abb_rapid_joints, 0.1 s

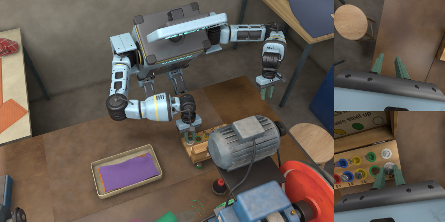R joints 125 27 -87 101 76 -89 74, 566 -89 50, 26 0 -97, -1 -100 0, 23. L joints 130 71 -81 116 86 -90 45, 511 360 113, 26 0 -96, 0 -100 0, 32. Torso joints 263. Base. Camera 1249 -464 1239, -58 22 -78, 37 93 -1
T_ROB_R: MoveAbsJ [125.2,26.7,-86.7,100.7,75.7,-89.1,74.0], vmax, fine, tool0;
T_ROB_R: g_MoveTo 23.3;
T_ROB_L: MoveAbsJ [130.2,70.6,-81.2,115.7,86.2,-90.2,45.0], vmax, fine, tool0;
T_ROB_L: g_MoveTo 31.9;
Set_torso [262.8];
Set_base [0.0,0.0,0.0];

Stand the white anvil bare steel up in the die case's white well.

T_ROB_R: MoveAbsJ [125.0,26.8,-86.8,101.0,75.5,-89.0,74.2], vmax, fine, tool0;
T_ROB_R: g_MoveTo 0.4;
Set_base [-0.1,-0.2,0.0];
